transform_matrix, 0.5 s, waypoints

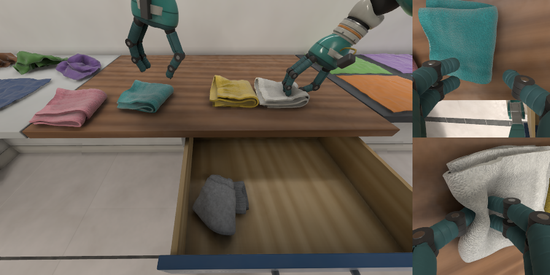R 600 -260 825, 2 42 -91, 6 91 42, 9, tips 0 -14 145, 12 13 146, -12 13 146. L 565 122 904, 5 22 -97, -23 -95 -23, 47, tips 0 33 145, 12 -32 146, -12 -32 146. Base. Head 0 45. Camera 189 0 1037, 71 0 -71, 0 -100 0
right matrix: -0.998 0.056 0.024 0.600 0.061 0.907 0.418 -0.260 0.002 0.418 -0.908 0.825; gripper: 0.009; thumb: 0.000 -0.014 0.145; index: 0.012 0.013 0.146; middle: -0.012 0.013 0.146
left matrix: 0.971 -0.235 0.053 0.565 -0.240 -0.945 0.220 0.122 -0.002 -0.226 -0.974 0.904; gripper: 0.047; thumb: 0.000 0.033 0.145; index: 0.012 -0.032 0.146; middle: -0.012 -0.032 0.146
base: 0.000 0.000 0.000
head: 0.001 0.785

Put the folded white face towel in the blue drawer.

right matrix: -0.929 0.322 0.182 0.560 0.370 0.806 0.462 -0.283 0.001 0.496 -0.868 0.921; gripper: 0.000; thumb: 0.000 -0.001 0.140; index: 0.012 0.002 0.142; middle: -0.012 0.002 0.142
left matrix: 0.971 -0.233 0.050 0.565 -0.239 -0.946 0.221 0.122 -0.004 -0.226 -0.974 0.904; gripper: 0.048; thumb: 0.000 0.033 0.146; index: 0.012 -0.031 0.146; middle: -0.012 -0.032 0.147
